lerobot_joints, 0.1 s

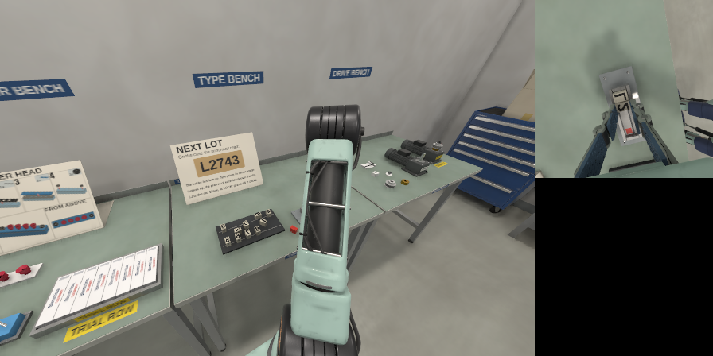R joints 36 40 -11 85 8 56 -137, 438 -393 66, 0 -1 -100, -100 4 0, 27. Torso joints 330. Base. Camera -2 96 633, 73 -37 -58, -45 -89 0
{"j1.pos": 36.2, "j2.pos": 39.6, "j3.pos": -11.2, "j4.pos": 84.7, "j5.pos": 8.2, "j6.pos": 55.9, "j7.pos": -137.3, "grip.pos": 20, "t1.pos": 330.4, "forward.pos": 0.0, "left.pos": 0.0, "turn_left.pos": 0.0}

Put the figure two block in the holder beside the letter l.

{"j1.pos": 36.4, "j2.pos": 40.1, "j3.pos": -11.2, "j4.pos": 84.5, "j5.pos": 8.2, "j6.pos": 55.6, "j7.pos": -137.4, "grip.pos": 13, "t1.pos": 330.4, "forward.pos": -0.1, "left.pos": 0.1, "turn_left.pos": 0.0}
